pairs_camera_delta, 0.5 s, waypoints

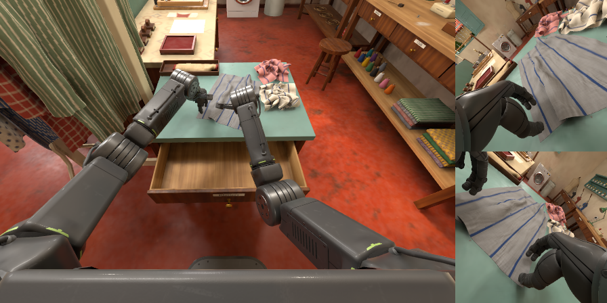R 62 -123 713, 0 59 81, 29 -77 56, 31, tips 12 17 104, 20 61 106, 5 61 105, -8 34 56, -18 33 50. L -104 -184 748, 0 58 81, -18 80 -57, 31, tips 13 -17 104, 20 -61 105, 5 -61 105, -8 -34 56, -18 -33 50. Base. Head 0 54. Camera 1340, 0 -58 -82

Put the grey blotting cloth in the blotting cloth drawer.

R: position x=+3 y=+6 z=+17 rotation rx=-0.1 ry=+0.3 rz=+0.4 grip=-1 thumb thumb_x=+0 thumb_y=+1 thumb_z=+1 index index_x=+0 index_y=+0 index_z=+1 middle middle_x=+0 middle_y=+0 middle_z=+0 ring ring_x=-1 ring_y=+0 ring_z=+0 little little_x=+0 little_y=+0 little_z=+0 | L: position x=-4 y=+12 z=+20 rotation rx=-0.2 ry=-0.3 rz=+0.2 grip=-1 thumb thumb_x=+0 thumb_y=+0 thumb_z=+1 index index_x=+0 index_y=+0 index_z=+0 ring ring_x=+0 ring_y=+0 ring_z=+0 little little_x=+1 little_y=+1 little_z=-1 | base forward=+0 left=+0 turn_left=+0.0 | head pan=+0.1 tilt=+0.0
